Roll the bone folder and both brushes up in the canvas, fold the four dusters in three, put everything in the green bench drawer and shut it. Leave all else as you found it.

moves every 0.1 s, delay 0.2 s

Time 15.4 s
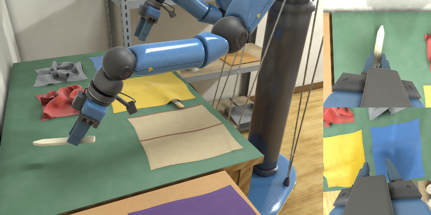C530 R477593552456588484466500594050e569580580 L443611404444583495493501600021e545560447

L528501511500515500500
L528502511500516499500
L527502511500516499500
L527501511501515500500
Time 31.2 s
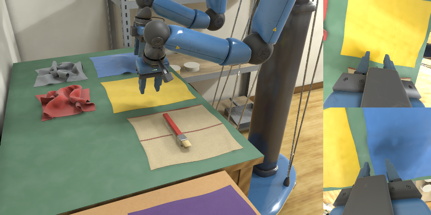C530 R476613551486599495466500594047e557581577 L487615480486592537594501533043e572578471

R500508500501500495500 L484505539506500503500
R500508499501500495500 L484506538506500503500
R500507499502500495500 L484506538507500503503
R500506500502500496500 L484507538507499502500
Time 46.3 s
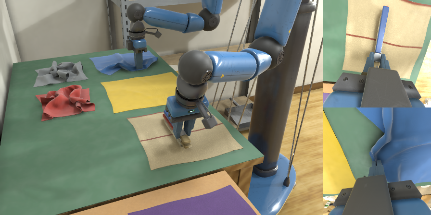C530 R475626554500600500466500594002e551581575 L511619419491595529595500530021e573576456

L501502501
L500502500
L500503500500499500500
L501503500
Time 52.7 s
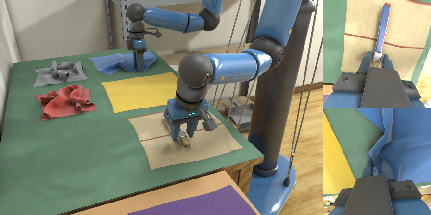C530 R475626554500600500466500594030e551580575 L511621419491595529595499531037e574576456

R501481497 L501489499499500503500
R501485496500498500500 L500492499
R499490494500491500500 L498495498498500501500
R497494492500486501500 L497497497496500500500
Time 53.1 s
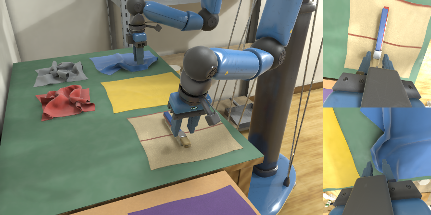C530 R475618553499600500465500594030e550580575 L511616419487595528595504531037e575576457

R495496489500485501500 L496499496496500499500
R492496486500485501500 L495500495496499499497
R489496483500484501500 L493499495496499500500
R488497482500484501500 L492499494496500500500
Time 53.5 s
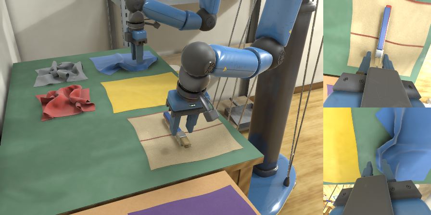C530 R474616549498600500450499587030e547580574 L510615417487596524595505531037e574576457

R487498480500485501500 L492499494496500499500
R487498479500485502500 L492500494496499499500
R486498479500484502500 L491500494496499500500
R487498480500485501500 L491499494496499500500
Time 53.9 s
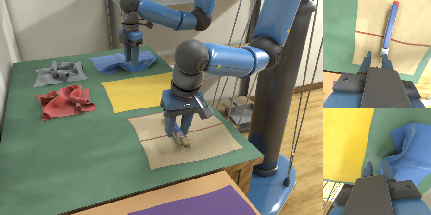C530 R468615540497600499429498570030e541579571 L506615415488598517595506532034e572576456

R488499480500485501500 L492499495496500499500
R489499481500484501500 L493500495497500499500
R489499482500484500500 L494500495498500499500
R490500482500485499500 L494500495498500498497
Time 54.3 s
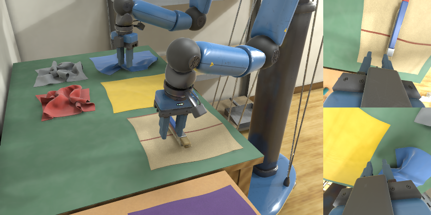C530 R463614532495600499416497554030e535577566 L503615412488599512594507532034e570575455

R491501482500485499500 L494501495498500498497
R491501482500485500500 L493502496498500498500
R490501482500485500500 L493502496498500498497
R490501482501484500500 L494502496498500498500
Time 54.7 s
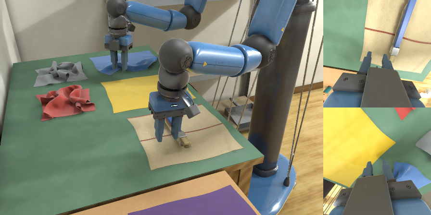C530 R458614523497600498405497530030e529575562 L500616410491599508595506532034e567573454

R491502481501484499500 L495502496498500498500
R491502481500485499500 L494502495498500498500
R491503481500485500500 L494503495498500498500
R491503481501485500500 L494504496498500498500
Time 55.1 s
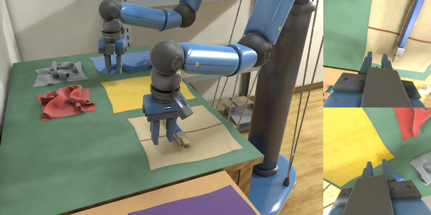C530 R453615515498600499400498506030e523571557 L497617408495600505595504532031e564572453

R490503481501485500500 L494503496498500498500
R490504481500484499500 L494503496497500498500
R491505481500484499500 L494504496498500498500
R492504484500487500500 L494504496498500499500
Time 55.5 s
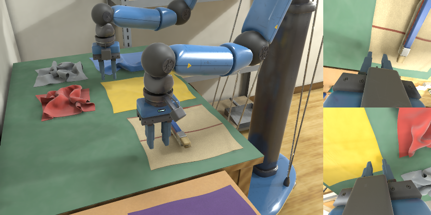C530 R449617508499600500401499486030e517567551 L494618406497600503595502532031e560570451

R496502492
R500500498500498500500 L500500500500500500500
hold
hold
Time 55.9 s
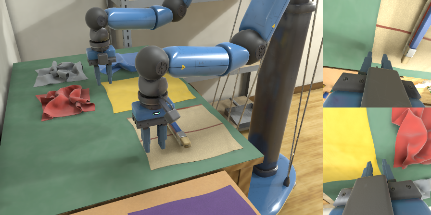C530 R446619501500600500405500468030e512563547 L492620405499600500595501532031e558569450

hold
hold
L500500501
L499500502 B500501500
R500499500 L499500502 B500502500
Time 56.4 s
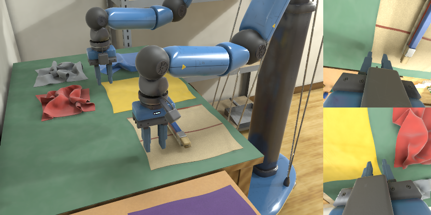C530 R446618502500600500405500468030e512563546 L492620405499600500595501532031e558569450

L499499502 B499503500
L498500503 B499504500
L498500505 B499506500
L497500505 B499507500
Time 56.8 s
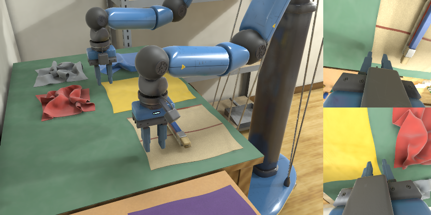C530 R447618501500600500405500468030e513562546 L492620405499600500595501532031e558569450

L496500506 B499507500
L496499507 B499507500
L496499508 B499508500
L495500508 B498509500
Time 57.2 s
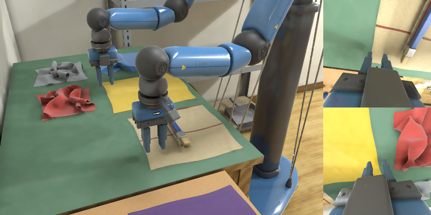C530 R448618498500600500405500468030e514562543 L492620405499600500595501532031e559569449

L495500508 B498510500
L495499509 B498511500
L494499510 B498512500
R500500500 L494500511 B498512500
